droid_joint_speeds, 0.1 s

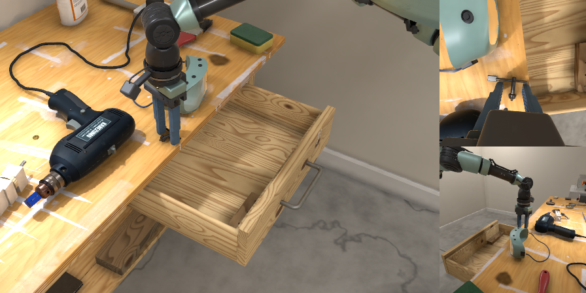R joints 20 102 -116 71 110 -70 150, 570 108 853, 0 0 -100, -97 26 0, 32. Torso joints 520. Camera 101 709 1522, 37 -63 -68, -86 -52 2

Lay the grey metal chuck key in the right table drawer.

[0.00, 0.00, 0.00, -0.01, 0.00, 0.00, -0.01, 1.00, 0.000]
